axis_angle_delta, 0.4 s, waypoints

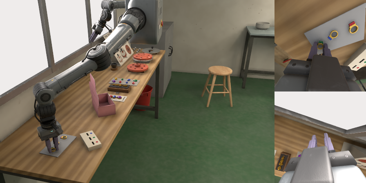R 458 -251 293, 55 10 -83, 38 -91 15, 28. L 323 740 23, 0 0 -100, -69 -72 0, 22. Base. Camera -247 1640 767, 17 -89 -42, -98 -18 -1

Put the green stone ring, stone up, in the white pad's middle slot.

right position: 0.0 0.0 0.0
left position: 0.0 0.0 -0.3; rotation: 0.00 0.00 -1.00 24.4; gripper: 1.6
base: 0.0 0.0 0.0
